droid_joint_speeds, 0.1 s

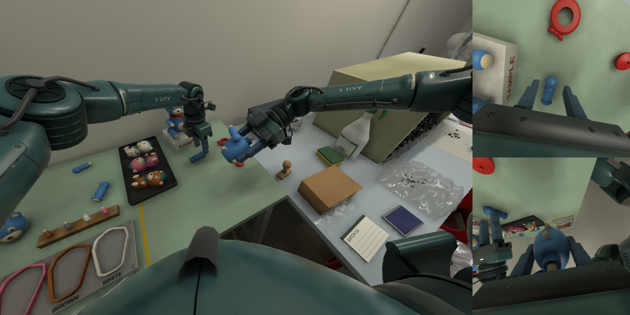R joints 108 46 -121 99 -13 52 88, 429 -68 157, -22 84 -50, -97 -25 -1, 62. L joints 99 3 -120 51 -64 73 -14, 584 44 46, 0 0 -100, -83 -55 0, 47. Torso joints 321. Base. Camera 109 -13 451, 70 -12 -71, -17 -99 0

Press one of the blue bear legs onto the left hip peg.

[0.00, 0.00, 0.00, 0.00, 0.00, 0.00, 0.00, 0.53, -0.16, -0.03, -0.04, -0.07, -0.06, -0.11, -0.01, 0.57, 0.000, 0.000, 0.000, 0.00]
